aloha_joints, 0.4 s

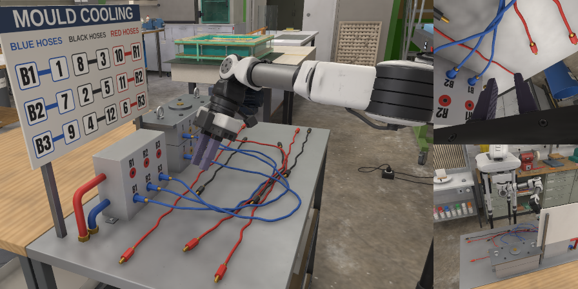R joints -76 105 89 111 -74 -89 -94, 731 250 151, 25 43 -87, -85 53 1, 25. Torso joints 589. Base. Camera 424 891 489, 35 -85 -38, -93 -38 -2
[-1.324, 1.824, 1.549, 1.930, -1.299, -1.546, -1.639, 0.23, 0.589, 0.000, 0.000, 0.000]

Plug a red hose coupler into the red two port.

[-1.397, 1.745, 1.663, 1.844, -1.188, -1.511, -1.708, 0.23, 0.589, 0.000, 0.000, 0.000]
